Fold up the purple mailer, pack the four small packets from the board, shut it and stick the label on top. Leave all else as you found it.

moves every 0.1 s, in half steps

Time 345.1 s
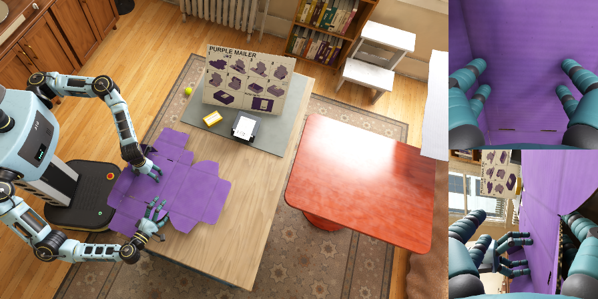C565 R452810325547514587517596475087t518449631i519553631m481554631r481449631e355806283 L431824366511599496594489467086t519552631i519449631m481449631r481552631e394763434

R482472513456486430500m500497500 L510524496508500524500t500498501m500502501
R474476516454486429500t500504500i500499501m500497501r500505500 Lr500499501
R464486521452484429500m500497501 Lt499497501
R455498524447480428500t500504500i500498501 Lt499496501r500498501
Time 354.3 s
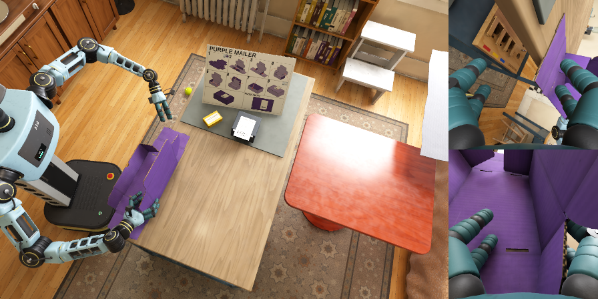C565 R435819334544533584590484460069t518458631i519543631m481543631r481458631e340812278 L444829443536552423523415453085t519551631i519449631m481449631r481551631e357777501

Rr500489499 L521626501463494478500
L514606477471494484500
Ri500495500 L502572449481496491500
L496522438
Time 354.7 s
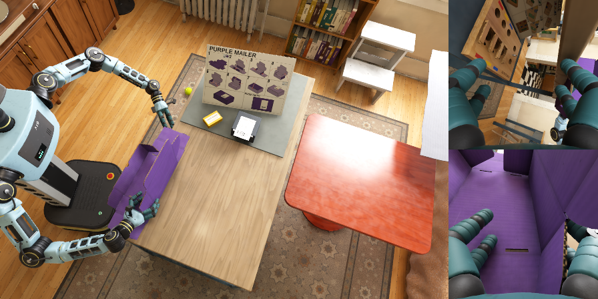C565 R435819334544533584590484460069t518458631i519543631m481543631r481457631e340812278 L445843441541537417516407466085t519551631i519449631m481449631r481551631e360787497

L496476449
L501436467501500501500
L505408474504502504500
Rr500489500 L504388473510504507500t500503499
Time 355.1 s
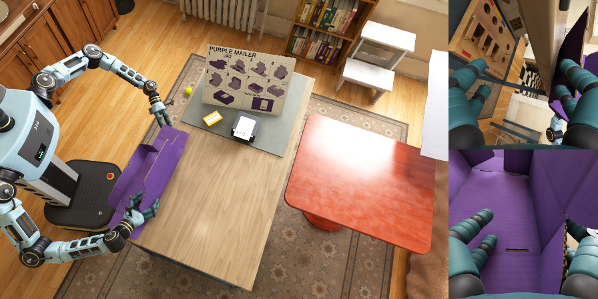C565 R435819334544533584590483460069t518458631i519543631m481543631r481457631e340812278 L444835434542537417516407467085t519550631i519449631m481449631r481550631e359784499

L495382465514504508500
L485384452520494511500
L469392437523480514500r500502500
L457402423524468515500r500503500
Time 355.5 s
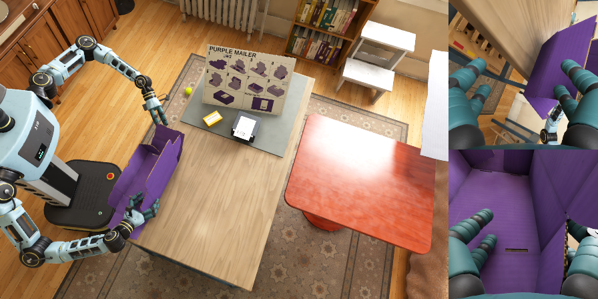C565 R435819334544533584590484460070t518458631i519544631m481543631r481457631e340812278 L440815426542550424524413457086t518552631i519449631m481449631r481549631e356774502

Ri500494500 L445418409520460514500r500504500
L442432398517458514500
Rm500500499 L443454391516464512500r500503499e521464490
Rm500500499e473506494 L449472391514474511500t500498500i500501500m500501500r500501499e546468475
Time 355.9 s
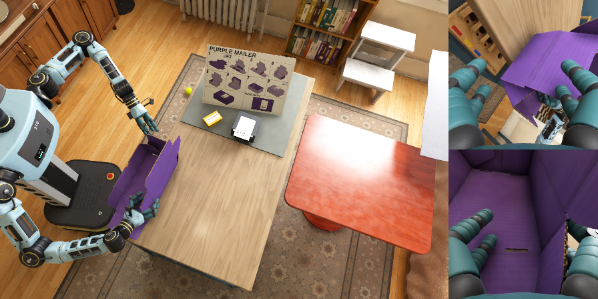C565 R435819334544533584590484460070t518458631i519544631m481543631r481457631e340812278 L431805412551560438538420454086t518552631i519449631m481449631r481551631e357767502

Rm500501500 L461492396514484511500t500494501i500506501m500507501r500494501
Ri500493500 L474508406514492514500t500489501i500515501m500515501r500485501
L501518418517502517500t500480500i500529498m500530498r500471499
L526522429523510519500t500479498i500531496m500531496r500468496
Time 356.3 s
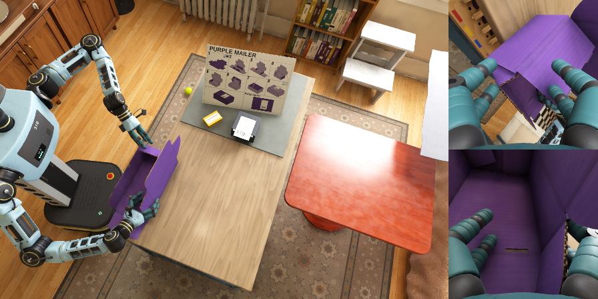C565 R435819334544534584590484460070t518458631i519544631m481544631r481457631e340813279 L426805395549570447547428449053t518536631i519467632m481466632r481537632e370764494

L544524442527518523500t500504500i500494499m500495499r500503499
L548522458530522523500t500508500i500487500m500487500r500510499
Rm500499500r500489499 L539524471532522525500t500513500i500479500m500477500r500522500
L528526477533520526500t500505500i500488500m500484499r500516499
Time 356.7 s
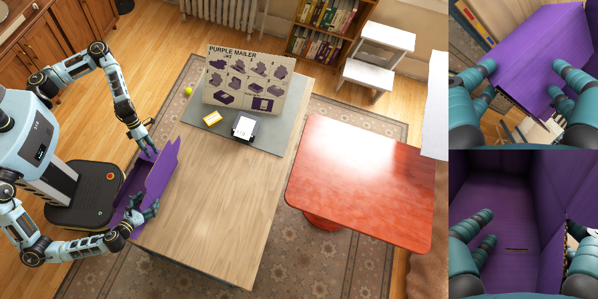C565 R435819334544533584590484460070t518458631i519543631m481544631r481457631e340813279 L431808389535581454549442435063t518541631i519462631m481459631r481540631e381761482

L516526480537514527500i500494500m500489499r500512499
L512524481542508529500i500499500r500506500
L512524484545502529500t500499500i500502500m500502501r500500501
L511528486545500529500t500492500i500512500m500515501r500485501
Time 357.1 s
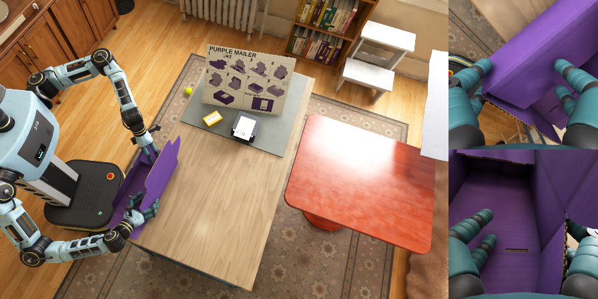C565 R435819334544533584590484459069t518458631i519543631m481543631r481457631e340813279 L433812387517595474553469421070t518543631i519457631m481450630r481550630e389759468

L510530490540500527500t500482498i500528496m500532498r500467498e522474424
L507532496537500525500t500471494i500542488m500547490r500453489
L506532497530500520500t500471493i500542486m500547487r500458487
L506530494524498515500t500486497i500524493m500528494r500483494
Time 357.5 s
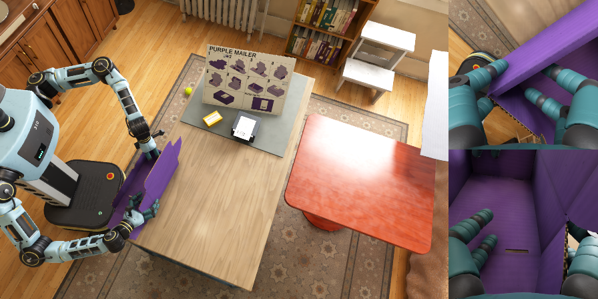C565 R435819334544534583590483460070t518458631i519544631m481543631r481458631e339813278 L432816388504600493554492416033t518525628i519476629m481473630r481505623e393757455

L505528491517498511500t500505501i500500501m500501500r500513504
Ri500492500 L504528493512496508500t501504503i500497502m500493502r500520509
Ri500492501r500488500 L503530497t501506502i500495501m500491501r500519507
Rr500488500 L501524501t501502502i500499501m500494501r500509504
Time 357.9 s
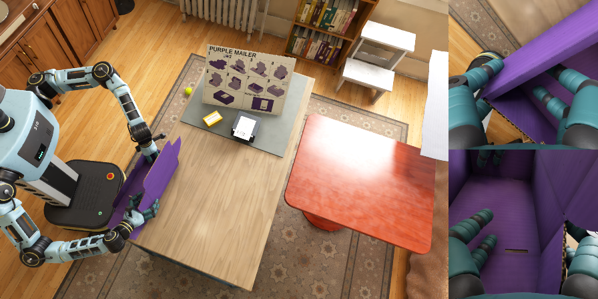C565 R435819333544533583590483459069t518458631i519542631m481543631r481457631e339813279 L432818387501600500554499416044t518530630i519470631m481468631r481520629e394758450

L500518506m500498500r500504501
L500516506t500500501i500499501m500505500r500504501
Ri500494500 L502516507
L500516508t501500500m500505500r500500501
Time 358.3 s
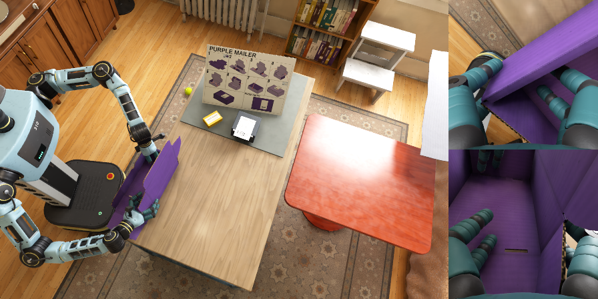C565 R435819333544533583590483459068t518458631i519542632m481543631r481457631e339813278 L431819388501600500554499416049t518534631i519468631m481468631r481526631e394758451

Ri500495500 L502516510m500505500r500499500
L502516510501500501500t501500500m500505500r500497500
L503516511501508501500t500499500m500505500r500497500
L504514510501516501500t500499500m500505500
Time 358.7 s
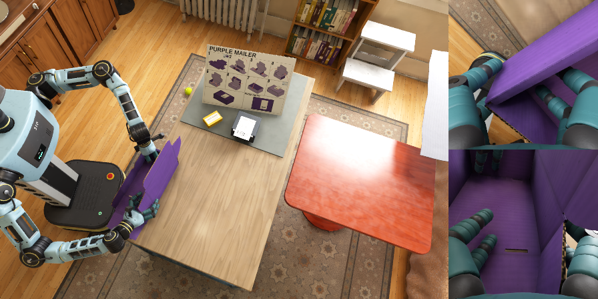C565 R435819333544533584590483459068t518458631i519542632m481543631r481457631e339813279 L430820389501600500553500415053t519538631i519468631m481474631r481524631e393758452

Ri500496499 Lt500488498i500518496m500516495r500484495
Rr500489499 L506510506500508503500t500475495i500534488m500530487r500470486
Lt500467490i500543479m500538478r500461477
Li500536482m500533481r500472482
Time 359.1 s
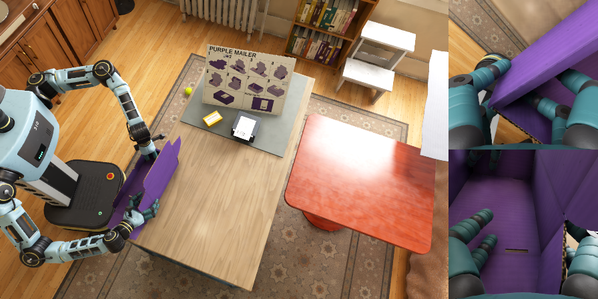C565 R435819334544533584590483460069t518458631i519543631m481543631r481457631e340813279 L430821390500600500547500412039t518533630i519479630m481486628r481503624e393759453

Lt501467489i500537480m500531482r500479488
Rr500488499 Lt501470490m500531481r500479487
Lt501476492i500537478m500531480r500478485
Lt501488496i500532482m500527484r500480487
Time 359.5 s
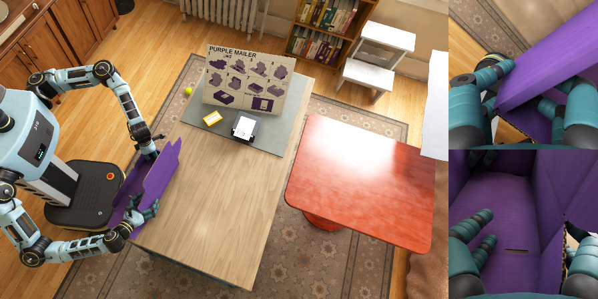C565 R435819333544533584590483460069t518458631i519543631m481543631r481457631e340813278 L430821390499600500548500412014t518514625i519483629m481488628r481504625e393759453

Lt501502502i500522490m500519491r500487493
Lt500501501i500512496m500510496r500493497
Lt500499500i500501500m500501500r500499500
Ri500496501 Lt500500499i500498500m500498500r500501500
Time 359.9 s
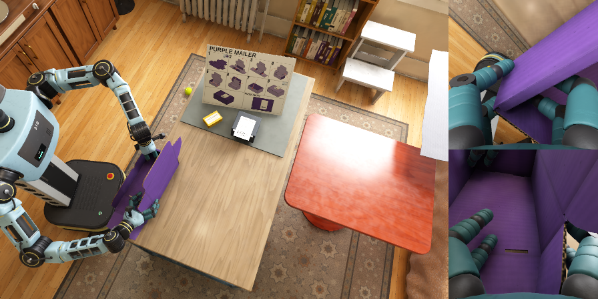C565 R435819333544533583590483460069t518458631i519543631m481543631r481457631e339813278 L430821390499600500548500412017t518516627i519482630m481487629r481505625e393759453

Lt500502499i500497499m500497499r500503500
Lt500507501i500495500m500492500r500513502
Lt500512503i500493500m500489501r500520504
Lt500512504i500492501m500487502r500518504
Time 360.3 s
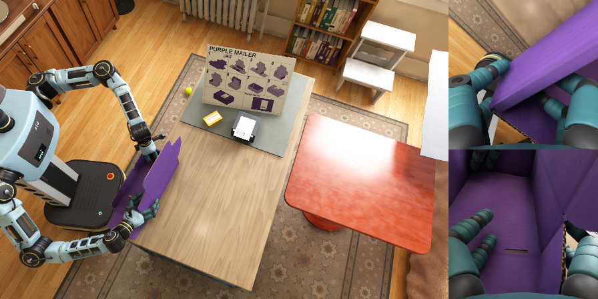C565 R435819333544533584590484459069t518458631i519543631m481543631r481457631e339813278 L430821390500600500548500412029t518521628i519477629m481480629r481514627e393759453

Lt501506503i500493502m500492502r500512504
Li500497502
Li500500501m500499501r500503502
Ri500497500 L509506503500512497500
L513506504503538491500
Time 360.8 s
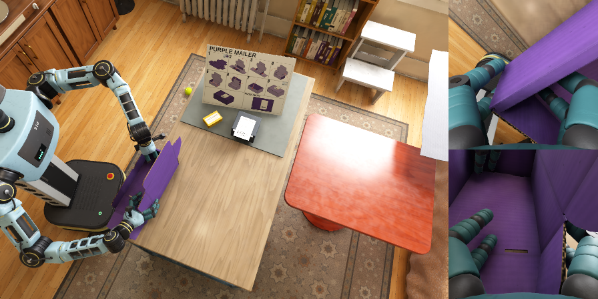C565 R435819333544533584590483459069t518458631i519543631m481543631r481457631e339813278 L430821390500600500547500412040t519527630i519471631m481472631r481527631e393759453

Rr500488499 L514506511504556490500
L513506518503560491500
L511504524501552496500t500502501i500499500m500499500r500502500
L512504522501542499500
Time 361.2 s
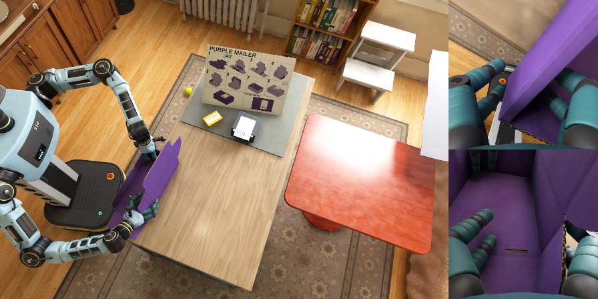C565 R435819333544533584590483459069t518458631i519543631m481543631r481457631e339813278 L431821392505600501519500402040t519528631i519472631m481472631r481527631e393759456

L516504515501538499500
L520504502501542493500
L524502489500546486500
L529502478498546482500
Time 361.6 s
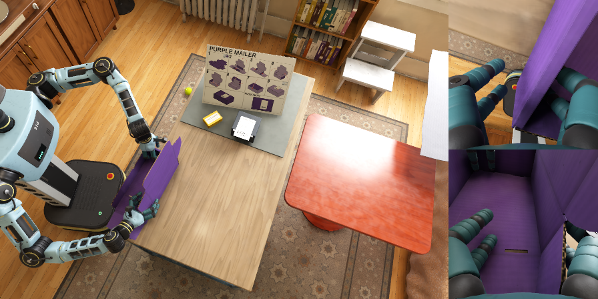C565 R435819333544533584590483460069t518458631i519543631m481543631r481457631e339813278 L433821394509600500495500400042t519529631i519471631m481471631r481529631e392759457

L539500471495542473500t500497499i500504499m500504499r500496499
L550498468492536465500t500493498i500509498m500509498r500490498
Ri500498499 L559498467488532455500t500496499i500506499m500505499r500494499
L569498469485528452500t500487497i500519495m500518495r500481495
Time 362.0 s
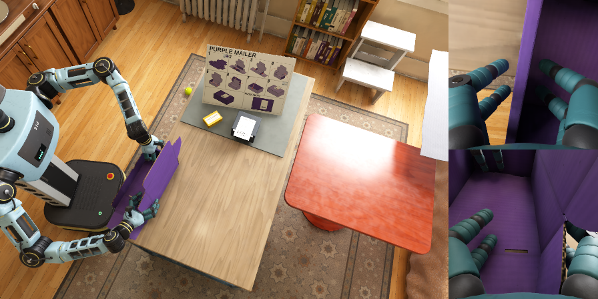C565 R435819333544533584590483459069t518458631i519543631m481543631r481457631e339813278 L440820389526596493474500403032t519525630i519477630m481477630r481523630e392759457

L573502467483526454500t500499500i500502500m500501500r500498500e492492526
L574508463483520457500t500490498i500515496m500515496r500485496
Ri500497500 L564510464486514465500t500504502i500493503m500494503r500508503
L543510475491508478500i500493503m500494503
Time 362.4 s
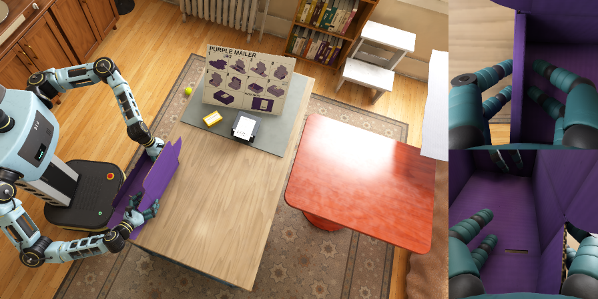C565 R435819333544534584590483460069t518458631i519543630m481543631r481457631e339813278 L451820384546587482462501407016t519517629i519485629m481484629r481513628e392761458

L524508484i500490503m500491503r500510503
Ri500497501r500487499 L513506493
Li500498500m500499500
Li500501499
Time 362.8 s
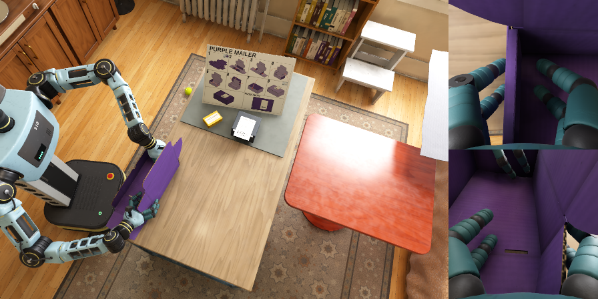C565 R435819333544533584590483460069t518458631i519543631m481543631r481457631e339813278 L454821382550584479461501408030t519523631i519476631m481476632r481522631e393761457

L508504500t500497500i500504499m500504499r500498500
L517504500497504497500t500495498i500510497m500510497r500491497
L525502499496506493500t500497500i500503500m500504500r500496500
L528500499493506487500t499500500i500501500m500501500r500499500
L523498499491504483500t500494499i500510497m500511497r500490497
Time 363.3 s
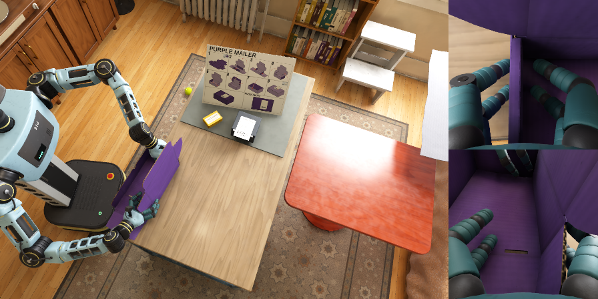C565 R435819333544533584590483460069t518458631i519543631m481543631r481457631e339813278 L456820382552582477459500409022t519519630i519481630m481481631r481518630e393762458

L517496500490502479500t500484494i500524490m500524490r500477490
L513494501488500475500t500479491i500530485m500530485r500470485
L509490503488500475500t500481490i500530482m500530482r500473483
L506488503488500475500t500482490i500531479m500531478r500470479
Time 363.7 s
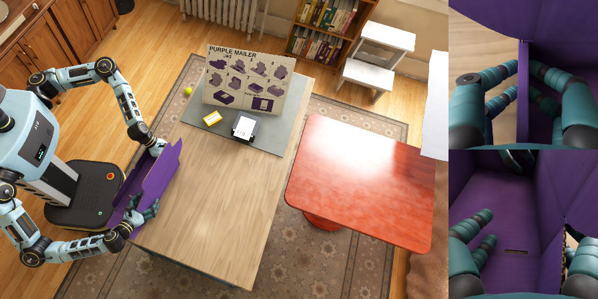C565 R435819333544533584590483460069t518458631i519543631m481543631r481457631e339812278 L458819382562573472458500409004t519510627i519490628m481489628r481509628e392763462

Ri500497500r500486499 L504490504488500478500m500531479
Ri500499500 L504492504490500479500
Ri500501500 L506496503491500483500
Ri500502500 L506500503
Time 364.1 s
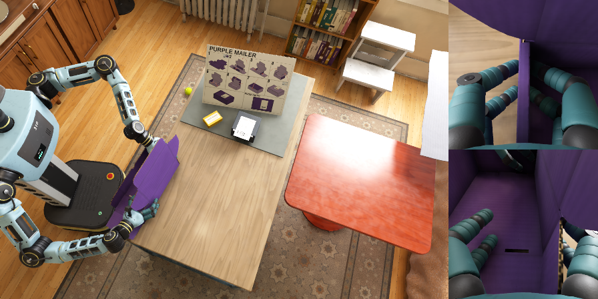C565 R435818333544533584590484460067t518458631i519541631m481543631r481458631e340812278 L457817382569565468458500409003t519510628i519491628m481490628r481509627e390764465

L507502501497500492500
hold
Rr500485499 L509504503498500496500
hold
